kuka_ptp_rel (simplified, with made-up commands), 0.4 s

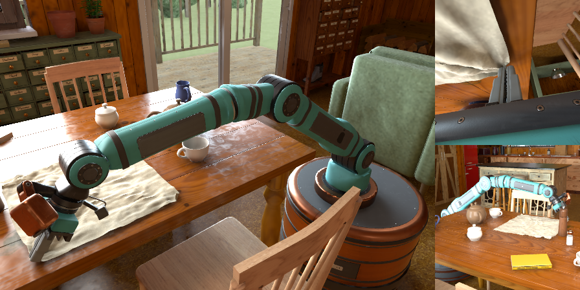R joints -16 49 47 0 46 -2, 1184 324 786, 58 17 -80, -30 95 -1, 2. Camera 979 909 1331, -29 -82 -49, -94 33 0

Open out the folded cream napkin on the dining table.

PTP_REL {A1 0.01, A2 -1.12, A3 3.49, A4 0.93, A5 -5.29, A6 -0.87}
GRIP(4.5)
